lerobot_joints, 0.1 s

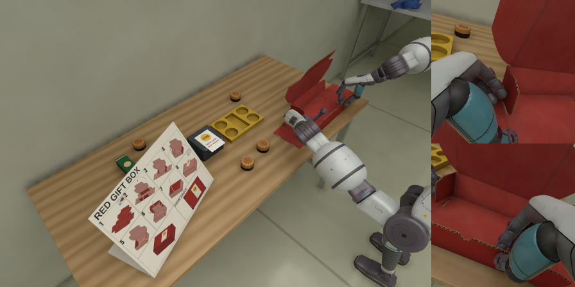R joints 66 52 -78 129 19 -67 88, 545 -68 844, 1 27 -96, 100 0 1, 0, tips 24 51 150, 31 68 153, 7 69 152. L joints 20 24 -4 108 59 -56 23, 630 151 819, 1 -76 -65, -100 -1 -1, 58, tips 21 -19 153, 29 -98 155, 6 -97 155. Torso joints 497. Base. Camera 189 1099 1697, 52 -46 -72, -69 -72 -4
{"right_j1.pos": 66.4, "right_j2.pos": 51.9, "right_j3.pos": -78.4, "right_j4.pos": 129.5, "right_j5.pos": 18.7, "right_j6.pos": -67.3, "right_j7.pos": 88.1, "right_grip.pos": 0, "right_thumb_x.pos": 24.1, "right_thumb_y.pos": 51.2, "right_thumb_z.pos": 150.3, "right_index_x.pos": 30.7, "right_index_y.pos": 67.7, "right_index_z.pos": 152.8, "right_middle_x.pos": 6.8, "right_middle_y.pos": 68.6, "right_middle_z.pos": 152.3, "left_j1.pos": 20.0, "left_j2.pos": 23.8, "left_j3.pos": -4.0, "left_j4.pos": 108.5, "left_j5.pos": 59.3, "left_j6.pos": -55.5, "left_j7.pos": 22.7, "left_grip.pos": 49, "left_thumb_x.pos": 21.2, "left_thumb_y.pos": -19.3, "left_thumb_z.pos": 153.2, "left_index_x.pos": 29.3, "left_index_y.pos": -98.4, "left_index_z.pos": 154.8, "left_middle_x.pos": 5.8, "left_middle_y.pos": -97.3, "left_middle_z.pos": 154.6, "t1.pos": 496.8, "forward.pos": 0.0, "left.pos": 0.0, "turn_left.pos": 0.0}

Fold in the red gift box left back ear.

{"right_j1.pos": 65.8, "right_j2.pos": 51.3, "right_j3.pos": -79.1, "right_j4.pos": 128.1, "right_j5.pos": 18.4, "right_j6.pos": -66.9, "right_j7.pos": 87.9, "right_grip.pos": 0, "right_thumb_x.pos": 25.8, "right_thumb_y.pos": 76.3, "right_thumb_z.pos": 138.6, "right_index_x.pos": 29.2, "right_index_y.pos": 49.6, "right_index_z.pos": 144.9, "right_middle_x.pos": 6.9, "right_middle_y.pos": 61.8, "right_middle_z.pos": 149.6, "left_j1.pos": 20.4, "left_j2.pos": 21.2, "left_j3.pos": -5.8, "left_j4.pos": 109.3, "left_j5.pos": 55.6, "left_j6.pos": -56.0, "left_j7.pos": 24.5, "left_grip.pos": 48, "left_thumb_x.pos": 21.4, "left_thumb_y.pos": -18.9, "left_thumb_z.pos": 153.2, "left_index_x.pos": 30.4, "left_index_y.pos": -96.4, "left_index_z.pos": 154.8, "left_middle_x.pos": 5.9, "left_middle_y.pos": -97.3, "left_middle_z.pos": 154.6, "t1.pos": 496.5, "forward.pos": -0.1, "left.pos": 0.0, "turn_left.pos": 0.0}
